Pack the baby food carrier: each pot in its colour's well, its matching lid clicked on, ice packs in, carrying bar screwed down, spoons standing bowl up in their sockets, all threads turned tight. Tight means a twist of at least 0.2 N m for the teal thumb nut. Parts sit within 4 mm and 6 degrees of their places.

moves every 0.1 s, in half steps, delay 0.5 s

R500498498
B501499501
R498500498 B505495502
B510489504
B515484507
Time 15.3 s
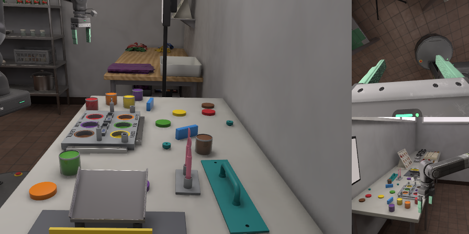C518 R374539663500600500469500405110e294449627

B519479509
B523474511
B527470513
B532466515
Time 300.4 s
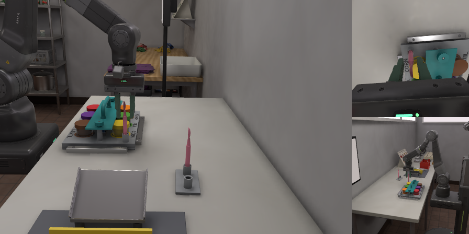C518 R462567462500600500400500494028e392450485

R574504434500504500500
R575504432498504500500
R575504432498504498500
R572504434
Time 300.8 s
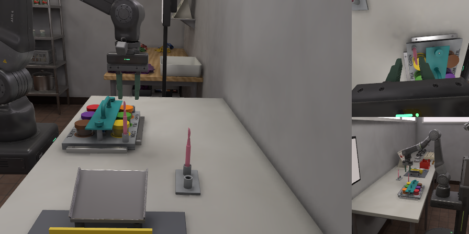C518 R469555456500600500400500496036e395452482

R572502436500504500500
R570502437
R560508446498502498500
R545512458498504498500
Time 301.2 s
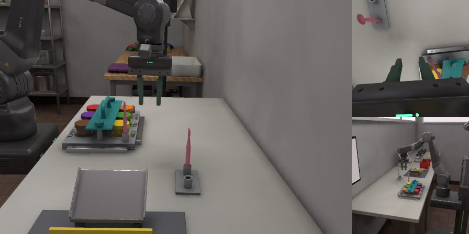C518 R486556441499600500400499499036e412459475

R526514477
R509516493
R500510500
hold
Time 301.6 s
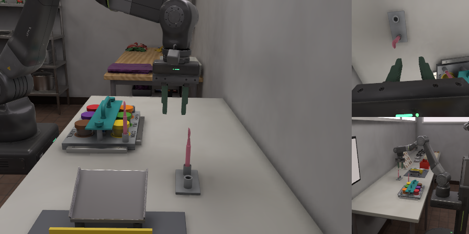C518 R502557427499600500400499501036e426469467

hold
hold
hold
hold
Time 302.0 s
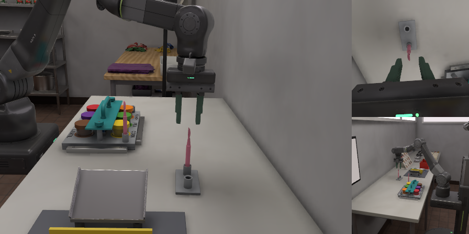C518 R507560422500600500400500502036e430473465

R497498504
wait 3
R502510502500492500500
R506522503500486500500
R504534503500488500500
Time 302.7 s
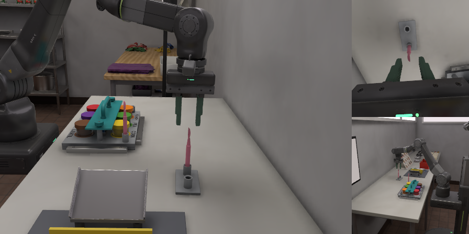C518 R507560422500600500400500502036e430473465

R500540502
R498546502
R498546502
R498544502
R498542502
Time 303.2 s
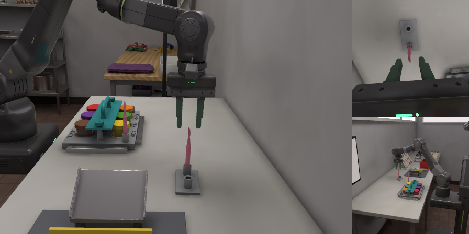C518 R508564422500600500400500496036e432475465

R498534502
R498520502
R498508502
hold
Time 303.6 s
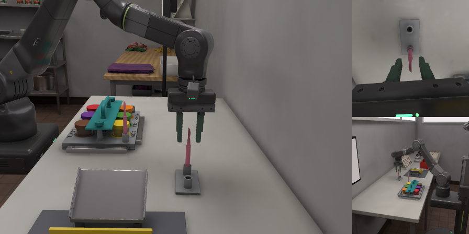C518 R508574422500600500400500495036e435478464

hold
R500498502500500500473
hold
R498498502
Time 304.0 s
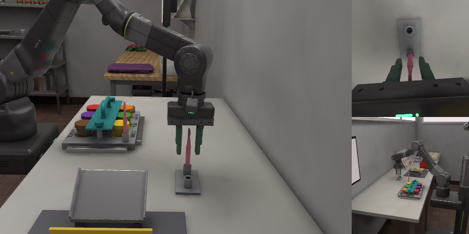C518 R508581422500600500400500495036e437480463

hold
hold
hold
hold
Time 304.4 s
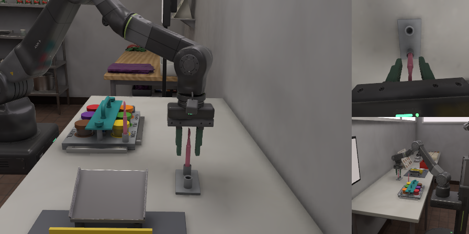C518 R508581422500600500400500495028e437480463

hold
R498476502
R498454502
R498444502
R497444506
R488444527
R474446553
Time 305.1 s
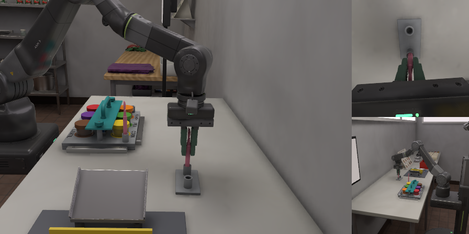C518 R508579422500600500400500495011e436479463

R462466579
R456488593
R455498599
R453498598
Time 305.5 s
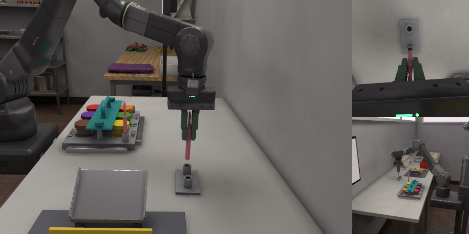C518 R507567424500600500400500495011e432474466

R453498598
R453498598
R453498598
R453496598
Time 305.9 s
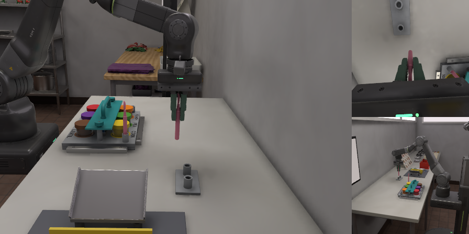C518 R499563443500600500400500495011e422465476

R455496599
R454498596
R454500596
R454498596
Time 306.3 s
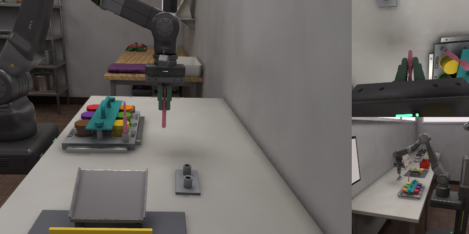C518 R489563465500600500400500495011e411458485

R453498598
R453498598
R454498596
R454498596
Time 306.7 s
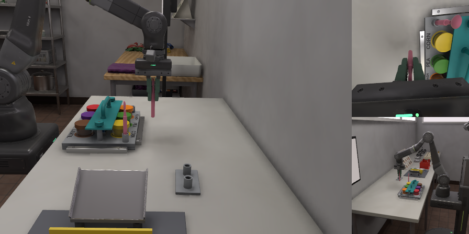C518 R479563487500600500400500495011e402454493

R456498597
R456500593
R462502581
R470506566
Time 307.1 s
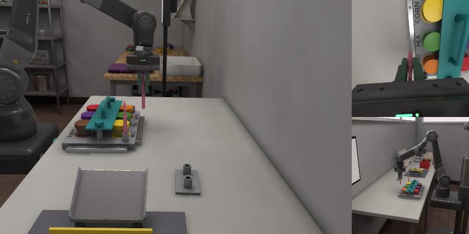C518 R469563508500600499400500495011e394452499

R482514540
R492520515
R496514501
hold
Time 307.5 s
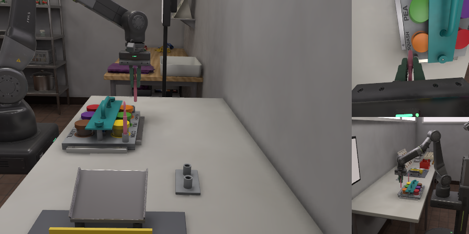C518 R460563529500600499400500495011e389451504

hold
R500498498
R500500498
R500512500
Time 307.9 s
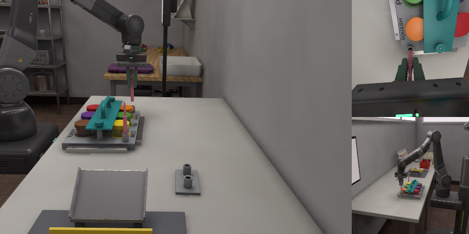C518 R458567534500600500400500495011e390452507

R498522502
R498526500
R498524500
R498522498
R500522500
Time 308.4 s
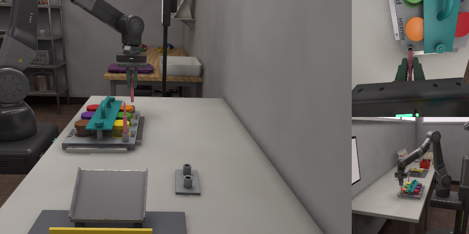C518 R458567534500600500400500495011e391452507

R500522500
R498520498
R498510498
hold
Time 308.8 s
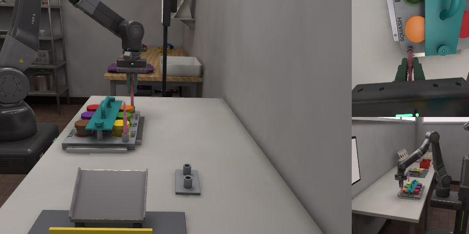C518 R458573534500600500400500495011e393453509

hold
hold
hold
R501500496
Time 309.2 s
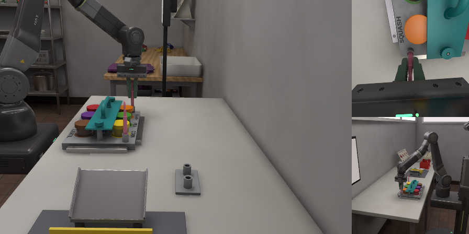C518 R458577534500600500400500495011e396454511

hold
hold
hold
R498500498500500500517
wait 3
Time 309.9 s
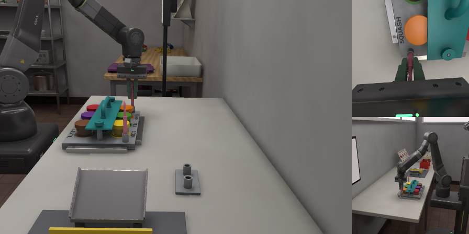C518 R458577534500600500400500495011e396454511

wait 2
R500480500
R500444500
R498418498
R496410497
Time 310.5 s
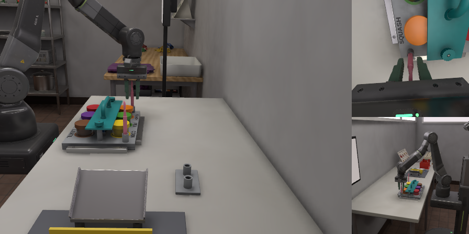C518 R458577534500600500400500495028e396454511

R496410497500500500540
R497408495500500500540
R492406487500500500540
R485410476500500500540
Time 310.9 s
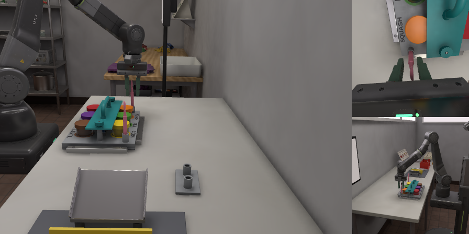C518 R458570534500600500400500495028e390452507

R475420462500500500540
R467432449500500500532
R464446442
R465464446
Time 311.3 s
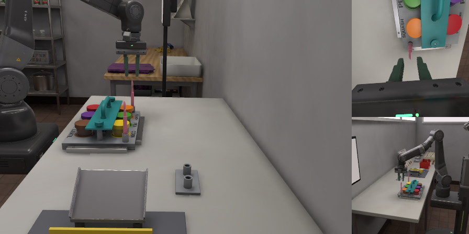C518 R458549534500600500400500495040e380448500

R474478458498500502500
R484486473
R492494485
R497498493
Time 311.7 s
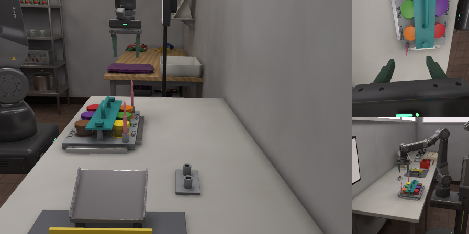C518 R452533524501600501400501495089e368446491

hold
hold
hold
hold
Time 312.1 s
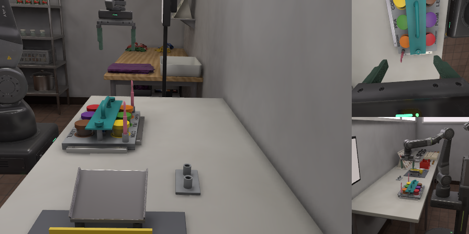C518 R447528517500600500400500495100e362446487

hold
hold
hold
hold
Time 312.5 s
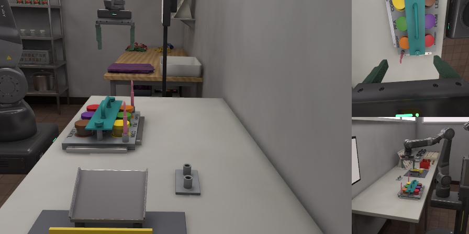C518 R447528516500600500400500495100e362446487

hold
hold
hold
hold
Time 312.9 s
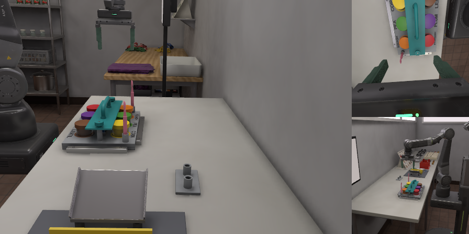C518 R447528516500600500400500495100e362446487

hold
hold
hold
hold
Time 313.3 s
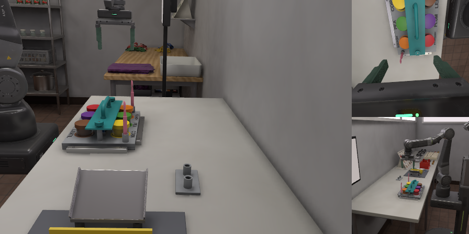C518 R447528516500600500400500495100e362446487

done
